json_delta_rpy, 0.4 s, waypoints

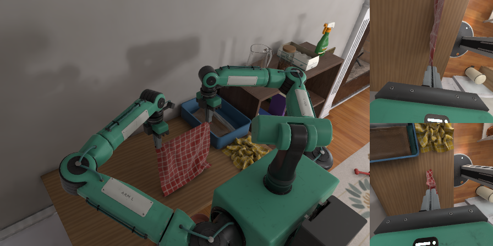R 531 -188 291, -13 0 -99, -99 -1 13, 2. L 532 83 290, -13 0 -99, -99 0 13, 2. Base. Camera -177 554 1158, 57 -49 -66, -62 -78 4

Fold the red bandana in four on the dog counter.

{"right": {"position": {"x": 33.9, "y": 0.1, "z": -34.0}, "rotation": {"roll": 0.2, "pitch": 1.4, "yaw": 0.1}, "grip": 0.03}, "left": {"position": {"x": 34.3, "y": -0.2, "z": -33.8}, "rotation": {"roll": 0.3, "pitch": 1.1, "yaw": 0.0}}, "base": {"forward": 0.0, "left": -0.1, "turn_left": 0.0}}
